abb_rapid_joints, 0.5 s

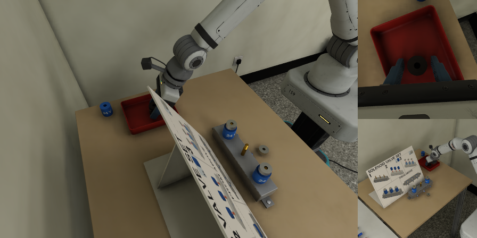R joints 10 38 95 -15 18 -158, 727 -130 26, 46 -16 -87, -32 -95 0, 52. Torso joints 408. Base. Camera 854 316 514, -28 -58 -76, -90 43 1
MoveAbsJ [9.5,38.3,95.2,-14.6,18.3,-158.2], vmax, fine, tool0;
g_MoveTo 51.7;
Set_torso [407.5];
Set_base [0.0,0.0,0.0];

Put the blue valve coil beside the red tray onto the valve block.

MoveAbsJ [9.5,33.5,93.6,-11.9,24.6,-160.6], vmax, fine, tool0;
g_MoveTo 59.7;
